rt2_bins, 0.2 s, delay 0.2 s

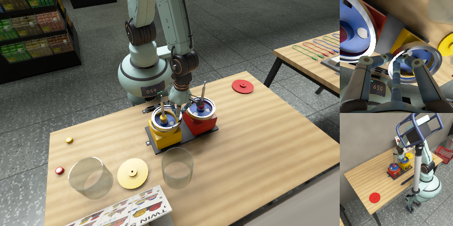R 358 23 156, 0 -9 -100, 0 -100 9, 4, tips 0 -18 145, 5 3 146, -5 3 146. Base. Camera 793 -185 718, -61 24 -76, 39 92 -3

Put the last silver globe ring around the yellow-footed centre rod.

0 128 123 126 126 128 128 213 128 128 128 128 128 128 128 128 128 128 128 128
